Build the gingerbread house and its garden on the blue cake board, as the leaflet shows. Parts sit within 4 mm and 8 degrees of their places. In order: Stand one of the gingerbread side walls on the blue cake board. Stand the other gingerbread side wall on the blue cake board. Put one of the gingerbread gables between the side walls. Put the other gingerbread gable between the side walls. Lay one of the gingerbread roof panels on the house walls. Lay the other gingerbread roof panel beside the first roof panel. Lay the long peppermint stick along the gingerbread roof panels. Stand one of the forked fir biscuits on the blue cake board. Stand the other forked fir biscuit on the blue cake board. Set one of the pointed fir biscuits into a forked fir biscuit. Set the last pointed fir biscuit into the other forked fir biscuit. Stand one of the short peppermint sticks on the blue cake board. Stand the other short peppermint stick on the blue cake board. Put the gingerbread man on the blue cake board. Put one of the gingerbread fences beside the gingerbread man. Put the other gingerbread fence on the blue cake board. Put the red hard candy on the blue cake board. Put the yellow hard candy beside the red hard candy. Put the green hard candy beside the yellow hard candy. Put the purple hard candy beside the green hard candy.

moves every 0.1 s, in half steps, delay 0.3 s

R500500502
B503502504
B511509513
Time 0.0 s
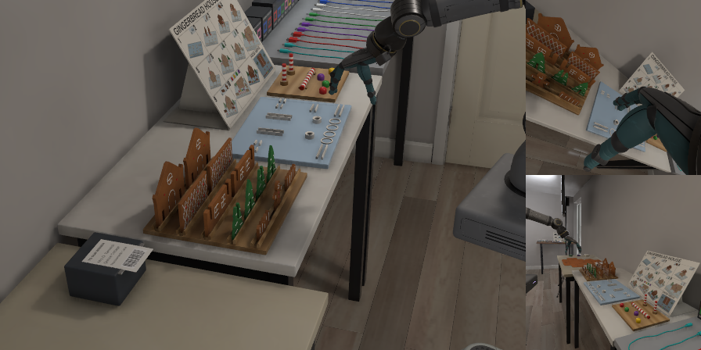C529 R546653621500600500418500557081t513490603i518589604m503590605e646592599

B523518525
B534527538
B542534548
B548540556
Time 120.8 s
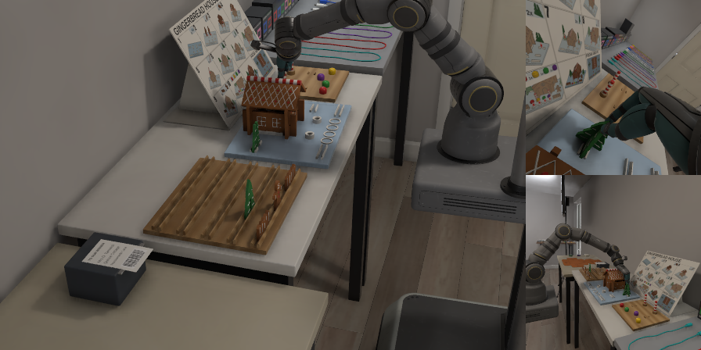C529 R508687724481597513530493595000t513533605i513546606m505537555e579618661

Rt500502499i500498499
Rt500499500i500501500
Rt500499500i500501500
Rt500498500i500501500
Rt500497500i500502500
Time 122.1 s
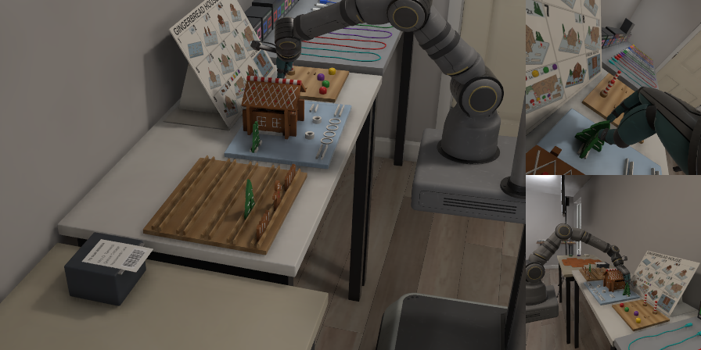C529 R508687724481597513530493595008t513524605i513553605m505537559e579618661

R499432492500498500500m500500501
R496416465500488502500m500500501
R493416434498478502500
R488430403495466503500m500500501
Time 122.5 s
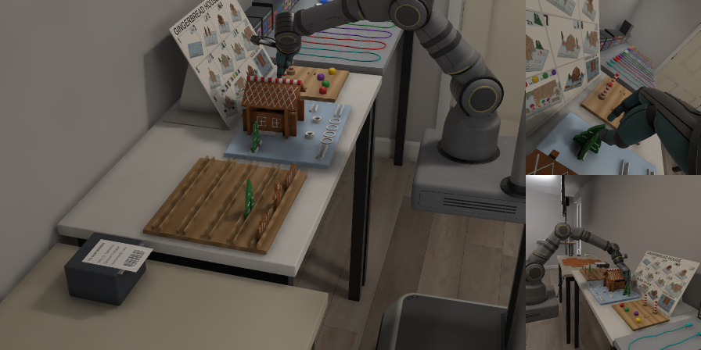C529 R508682724481597513530493595009t513524605i513555605m505537561e580617661

R487452384495462503500
R484472374495458505500
R485484370495456505500
R483494369495456505500
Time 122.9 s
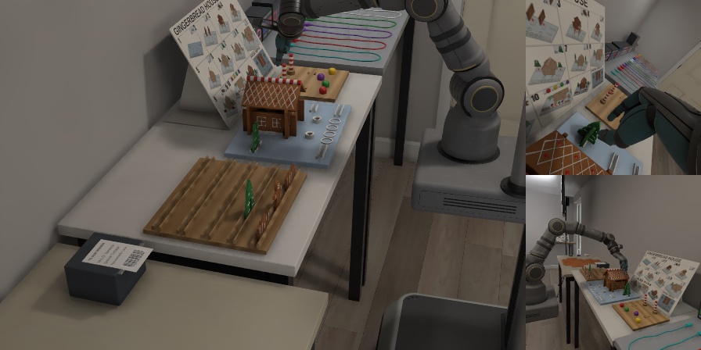C529 R506668712478597508517495598010t513524605i513555605m505537562e587612659

R483500369495454503500
R483504369495456503500
R483508371493456503500
R483510369493456505500
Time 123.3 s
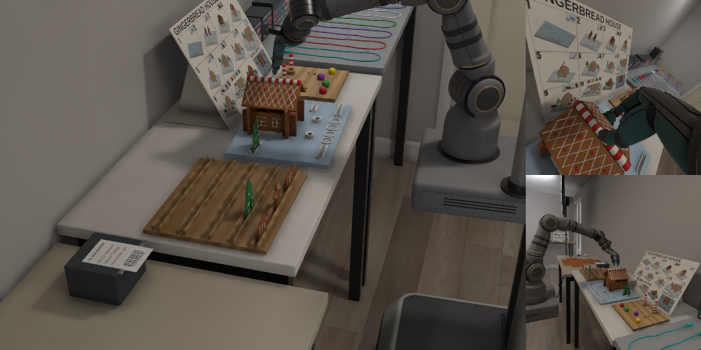C529 R503666689473596500491498600010t513524605i513555605m505537562e597607657

R483514371493456505500
R485514372495456505500
R483516371495456505500
R483518371495456505500
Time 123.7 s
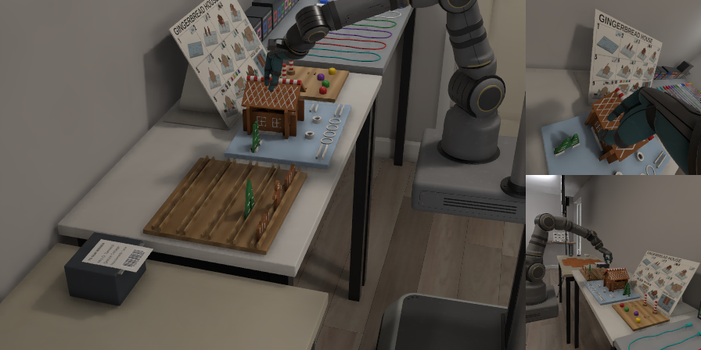C529 R500667665473596490464500593010t513524605i513555605m505537562e601606655

R483518371493456503500
R482518373493456503500
R482518375495456503500
R484516386495460505500
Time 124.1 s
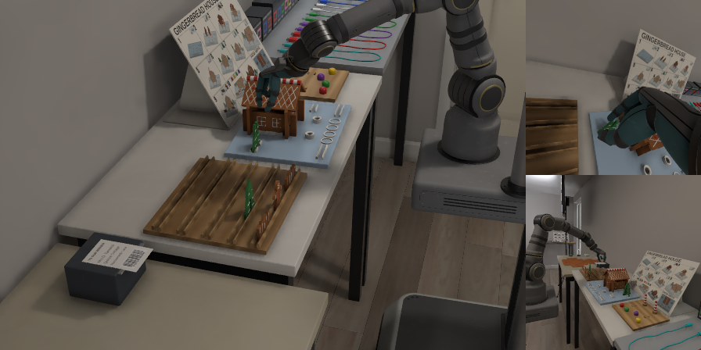C529 R497670642474594480441501581010t513524605i513555605m505537562e601607652

R486516398495464505500
R486514411495470503500
R488514415495470503500
R487514417495472503500
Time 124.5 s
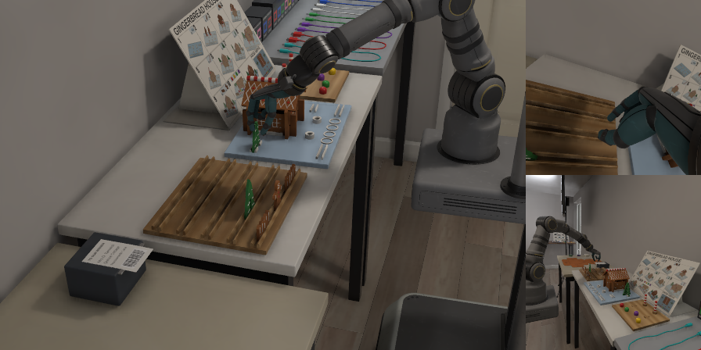C529 R494673620478593471422501563010t513524605i513555605m505537562e597609648

R489516417495472503500
R489520421495472503500
R490522427497474504500
R490522448497482504500
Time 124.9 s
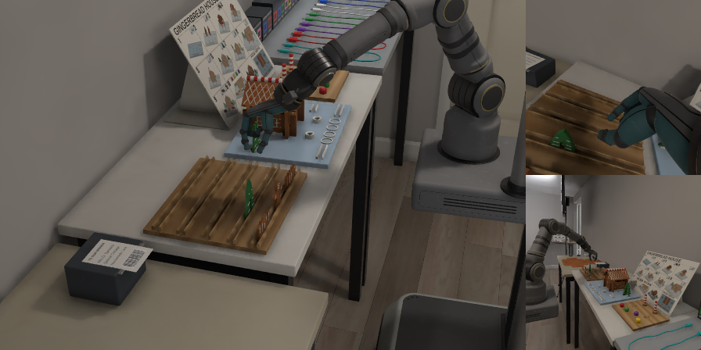C529 R492676604482592466412501548010t513524605i513555605m505537562e593611645

R495522471498490502500
hold
R500506500
hold
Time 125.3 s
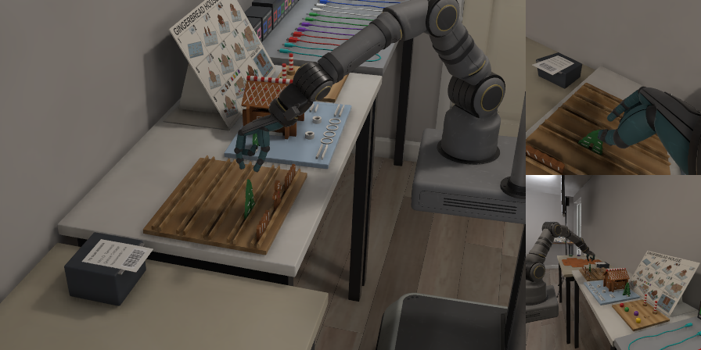C529 R491680592486592462406500535010t513524605i513555605m505537562e588615641

hold
R500506502
R500514502t500501500i500499500
R500526502t500505499i500495499m500500499
R499530504t500503500i500498500m500499500
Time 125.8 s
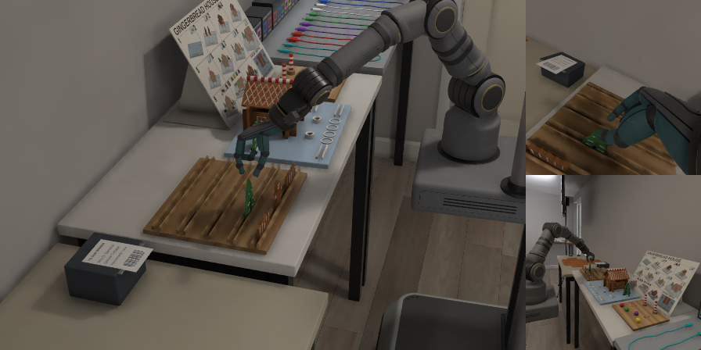C529 R490681591486591462406500534010t513524605i513555605m505537562e587616641

R499528504t500505500i500495500m500500501
R500522502t500504500m500500501
R500512502t500504500i501495500
Rt500504500i501495500
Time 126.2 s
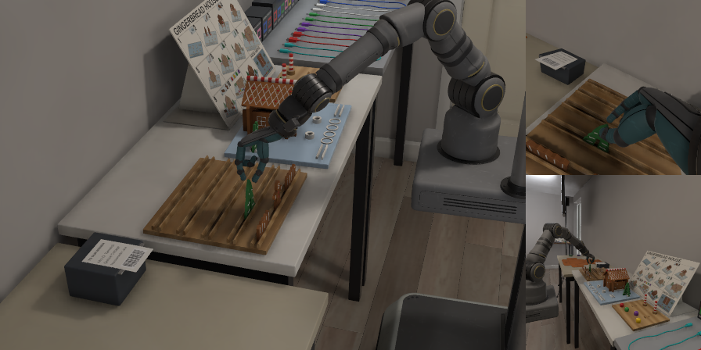C529 R490686591486591462406500534005t513527604i513552605m505536562e586617640

Rt500504500i501495500
Rt500501500i500497500
Rt500504498i500495498m500500499
R500498502t500507497i501493497m500500497
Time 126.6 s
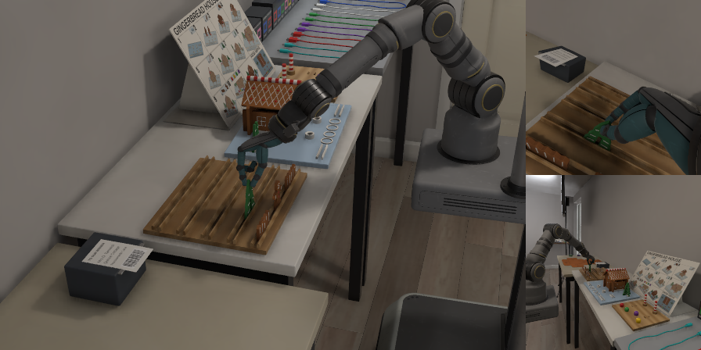C529 R490688591486591462406500534000t513531605i514547606m505537563e586617639

R500490502i501494497
R499480504t501509498i501493498m500500497
R500466510500504500500t501508498m500500497
R501458520500510500500
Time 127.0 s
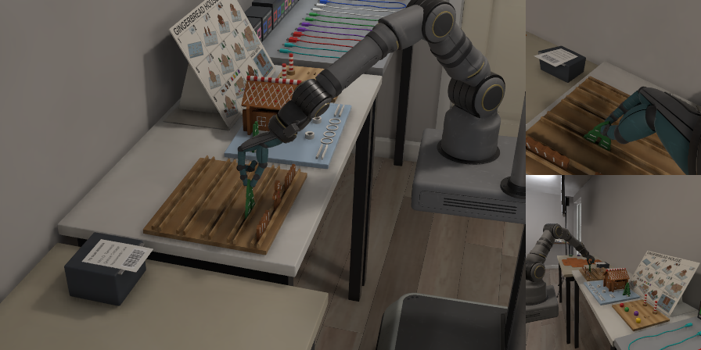C529 R490688591486591462406500534000t513531604i514546605m505537561e586617639

R502458539500522500500
R503466557500532500500m500500497
R505472570500542500500
R504476576500544500500
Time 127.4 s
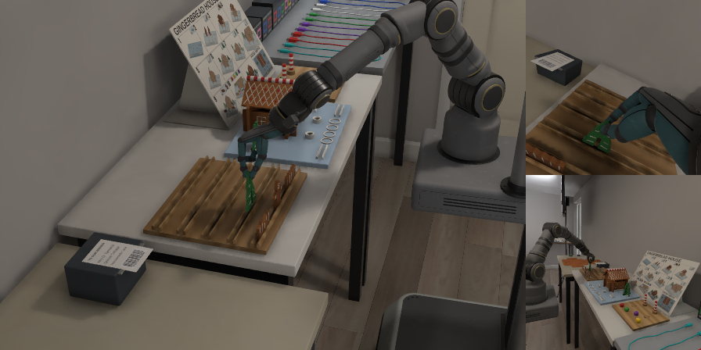C529 R490682593485591462407500538000t513532604i513546606m505537558e587616640

R504476576500546500500
R504480576500546500500
R504480576500546500500
R504482576500546500500
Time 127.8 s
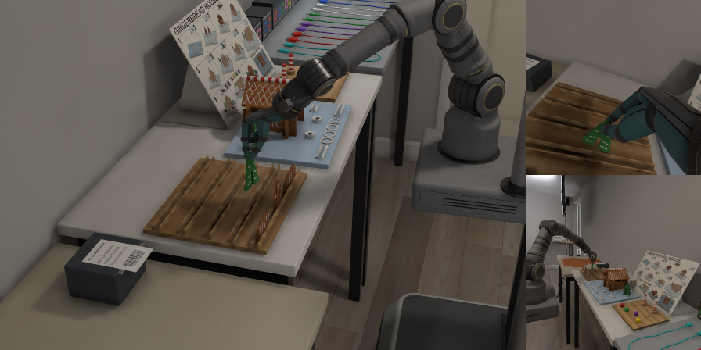C529 R491678605476591467419500559000t513532604i513546606m506537555e591613641

R502480575500546500500
R502480575500546500500
R502480575500546498500
R504482574500546498500
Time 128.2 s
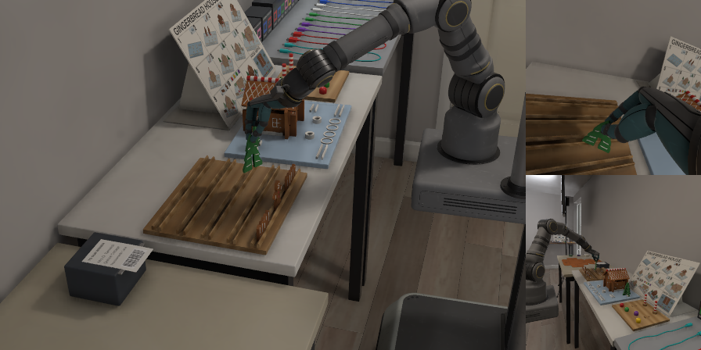C529 R491674618468591474438500579000t513532604i513546606m506537555e594612641

R502482573500546498500
R502484573502546500500
R502484575502546500500
R502486575500544500500
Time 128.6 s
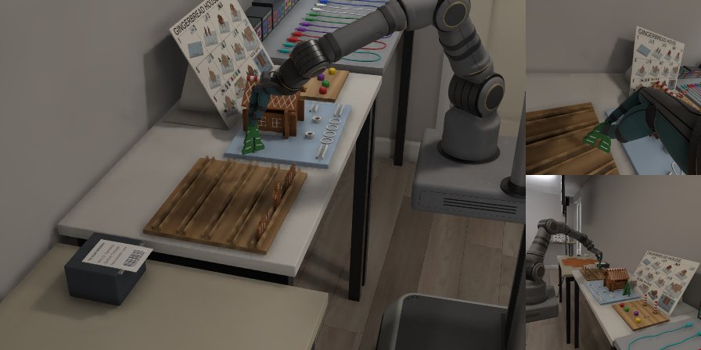C529 R491671631462591484463501593000t513532604i513546606m506537555e593612642

R502486575500544500500
R502486575500544500500
R502488573500546500500
R500490571500544500500
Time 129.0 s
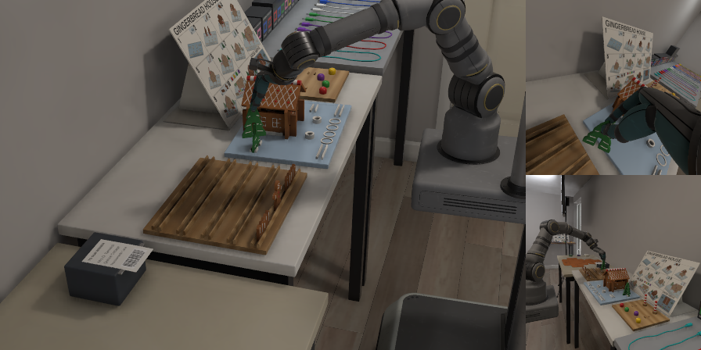C529 R492668644459591495489501599000t513532604i513546606m506537555e591613642

R501496565500540500500
R501502555500532498500
R502508537500522500500
R501514520500512500500
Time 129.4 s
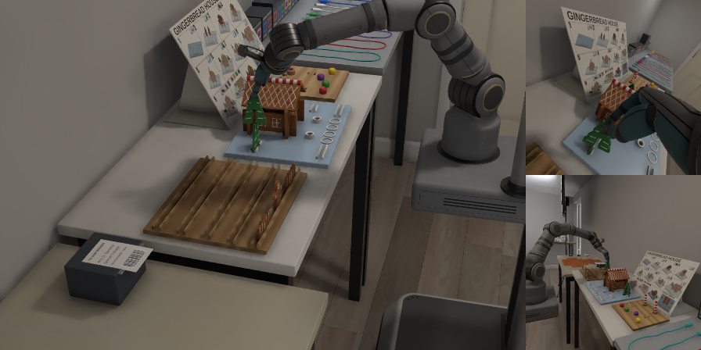C529 R492666657460591506516501599000t513532604i513546606m506537555e587616642

R500512510
hold
R500502502
hold
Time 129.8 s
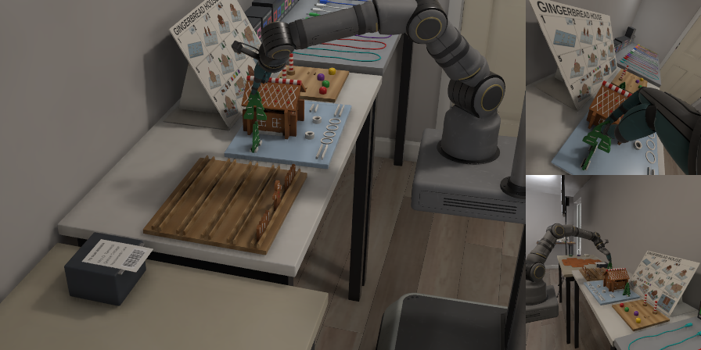C529 R492668663461591511529501596000t513532604i513546606m506537555e583618642

hold
R500502500502504500500
R500506500504506499500
R500522498506508499500
R500536498506506499500
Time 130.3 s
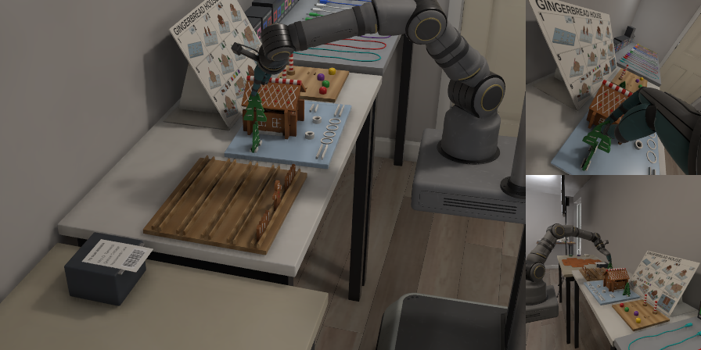C529 R492669663461591511529501596000t513532604i513546606m506537555e583618642

R500546498506504501500
R500546500
R500542502
R500534502
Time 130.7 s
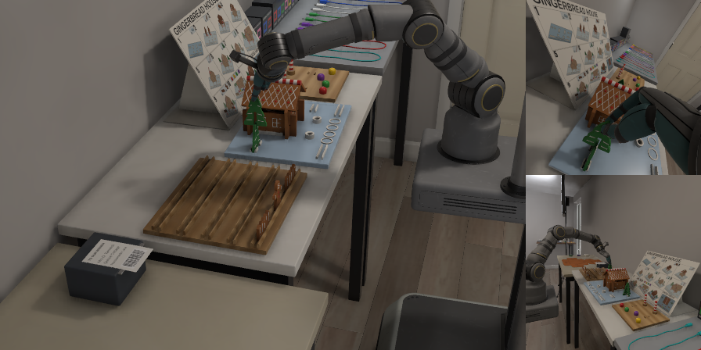C529 R492673663462591516533497594000t513532604i513546606m506537555e581620641

R500534502498500500500
R500538500
R502538502
R502532502
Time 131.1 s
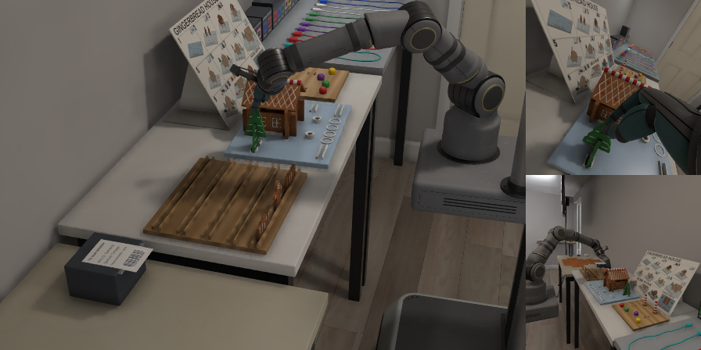C529 R492680663462591518534496594000t513532604i513546606m506537555e580622639

R502520502t501507498i501491497m500501499
hold
hold
hold
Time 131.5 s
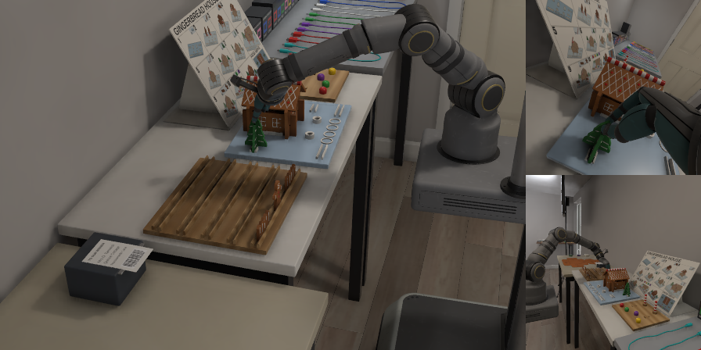C529 R492686663462591517534497594000t513532604i513546606m506537555e578624639

hold
Rt501503499i501496498
Rt499500500i500499500
Rt500499500i500501500
Rt500498500i500501500
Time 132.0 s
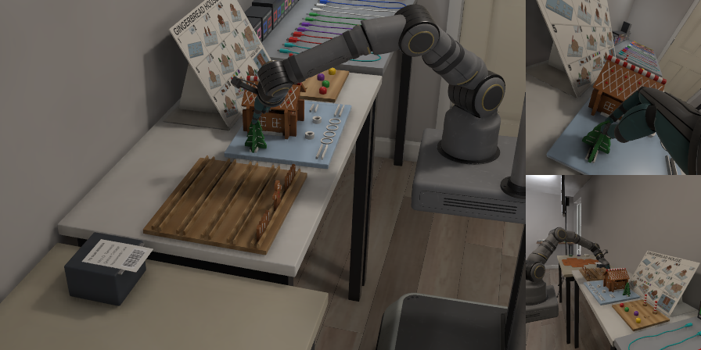C529 R492687663461591517534497594000t513532604i513546606m506538554e578624638

Rt500497500i500502499
Rt500496500i500503500
Rt499493500i499506499m500500502
Rt498493501i499504500m500498504
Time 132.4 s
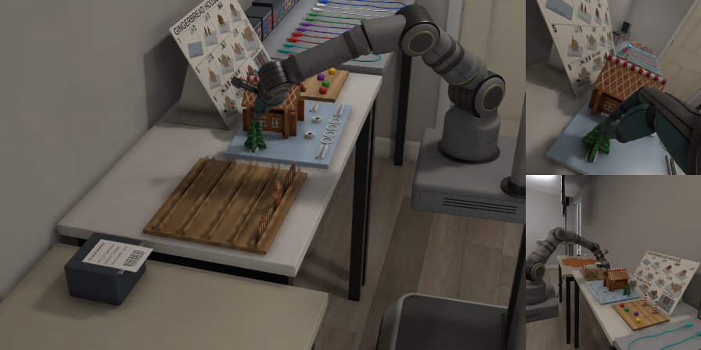C529 R492687663462591517534497594000t514531604i513548606m506538554e578624638

Rt498493501i500502500m500498504
Rt498493501m500500502
R500494502t499496500i500502500m500500502
R500482502t500499500
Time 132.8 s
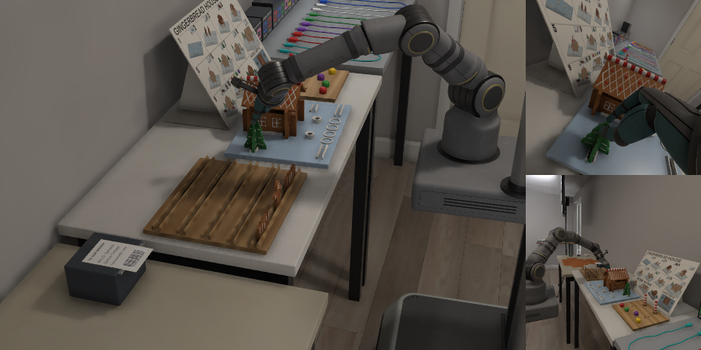C529 R492687663462591517534497594004t514528604i513552605m506537556e578624638

R500462502t500498500i499505500m500500502
R499438504i500504500m500500502
R501416518500496498500
R505402541499490492500m500500502
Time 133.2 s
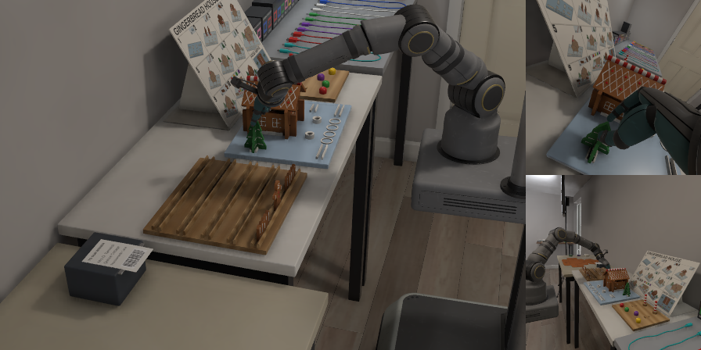C529 R492686663462591517534497594011t512522605i513554606m506536559e578624638

R512408573498482486500
R517428604497476481500
R520458625497470479500
R520484635498466477500
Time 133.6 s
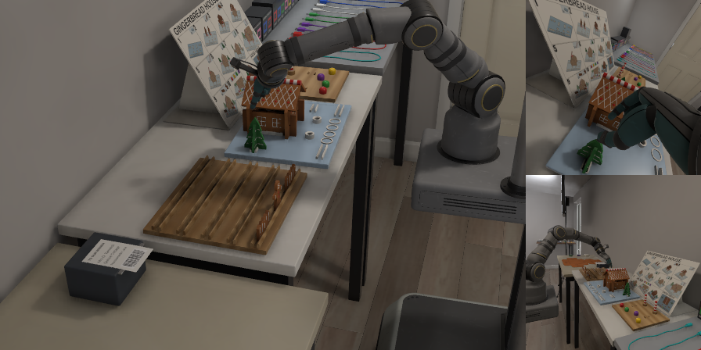C529 R492674665463591516532496595014t512521605i513558606m506536561e581620641

R520502635498466475500
R520514635498468475500
R520518635498470477500
R520522635497472479500
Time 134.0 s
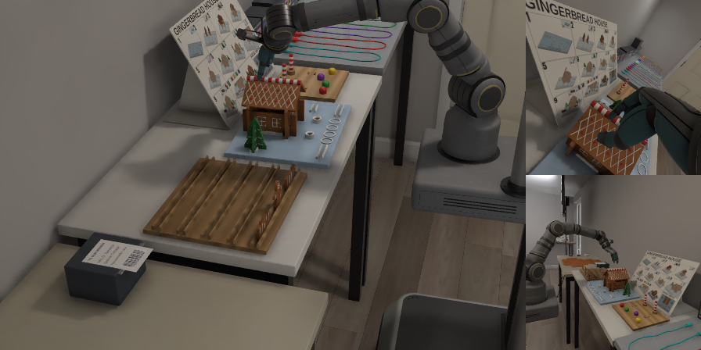C529 R496664684472596509515495599014t512521605i513558606m506536562e586614650

R522522635497474483500
R522522633498478486500
R522522633500482488500
R520522633500484490500
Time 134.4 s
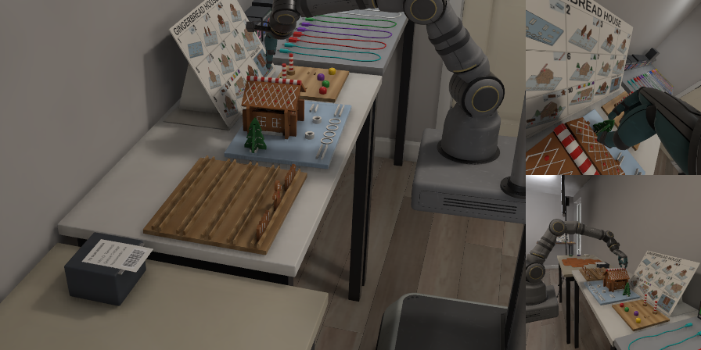C529 R500667708485599503495496600014t512521605i513558606m506536562e586613659

R521526629500486490500
R520526621499488492500
R519530607499490492500
R515532596499492494500
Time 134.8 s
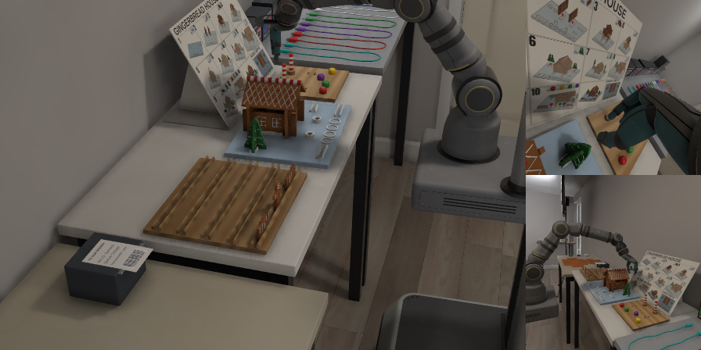C529 R504671731493600501483498599014t512521605i513558606m506536562e583616668

R513538581501492496500
R511546569501494496500
R508548550500494498500
R503542529
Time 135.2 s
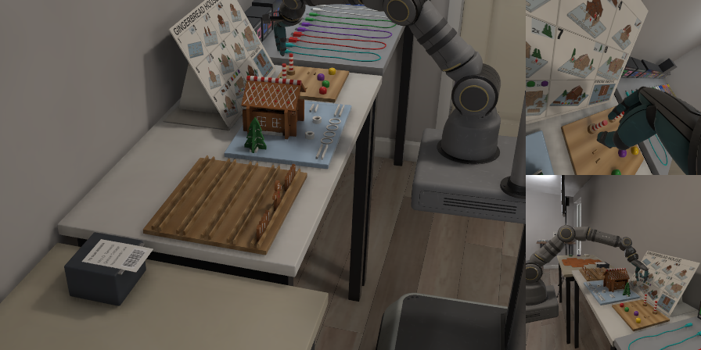C529 R508677750498600500476500597014t512521605i513558606m506536562e579621678

R502528512
R502514502
hold
hold
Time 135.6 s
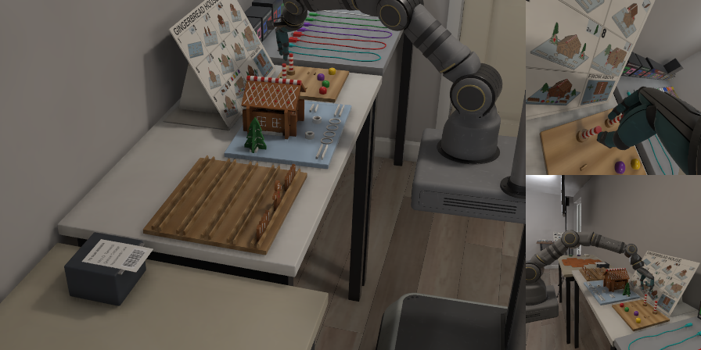C529 R509685761500600500473500596014t512521605i513558606m506536562e577626685

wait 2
Rt500497501i500505501m499500504
Rt500487502i500515502m499503518
Rt500477500i502521500m498522536
Rt501474498i502521498m498541537
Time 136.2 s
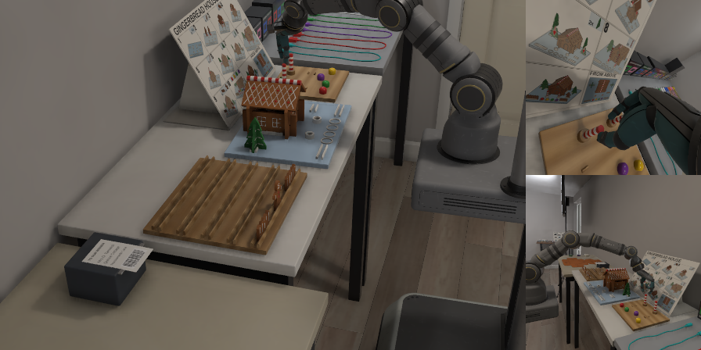C529 R509686761500600500473500596014t512521605i513558606m506536562e577627685

Rt501481497i504517497m499549524
Rm500530508
Rm500518500
Rt500498499m500507499
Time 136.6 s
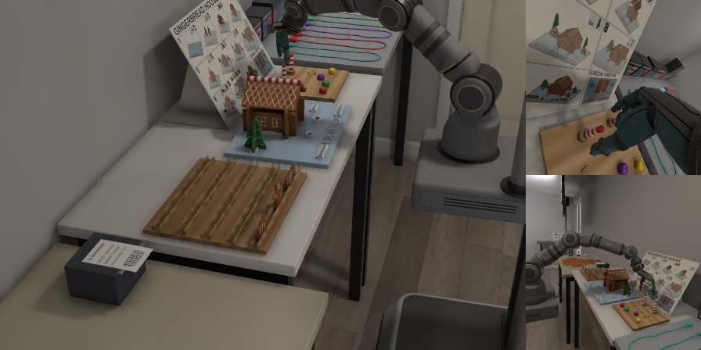C529 R509686761500600500473500596054t512500606i514579606m503554598e577627685

Rt500502501i501498501m500498500
R500500500t500508501i501492501m500489500
R500502500t500514501i500488501m500488500
R500504500t500514501i500488500m500489500
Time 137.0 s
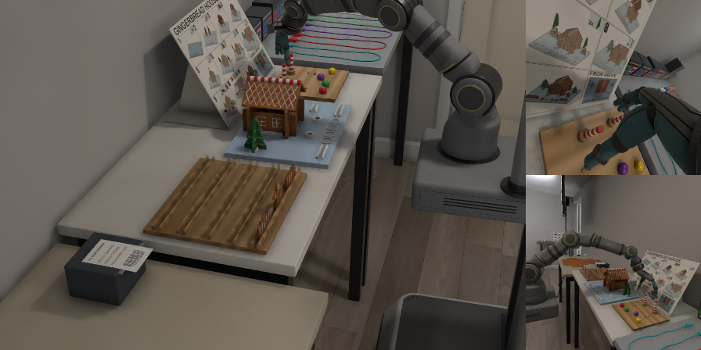C529 R509686761500600500473500596081t513490603i517589604m503588605e577627685

R500506500t500511500i500490500m500488500
R500506500500500498500t500511500i500489500m500488500
R500508500t500511500i500489500m500488500
R500506500t500511500i500489500
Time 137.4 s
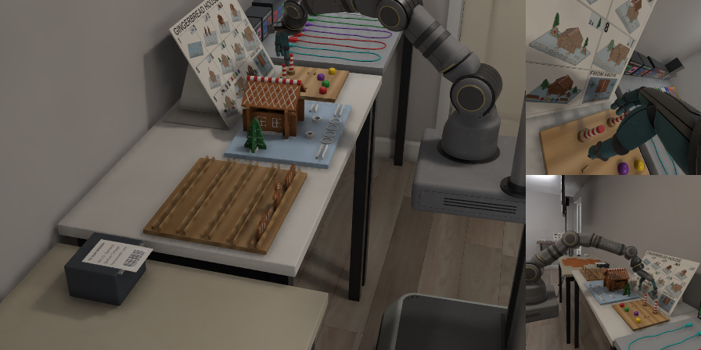C529 R509687761500600500473500596061t513503605i518577606m503576605e577627685

R500508500t500509500i500495500m500494500
R500506500t500503500i500494500m500496500
R500506500i500498499m500499499
R500506500t500505499i500494499m500497499
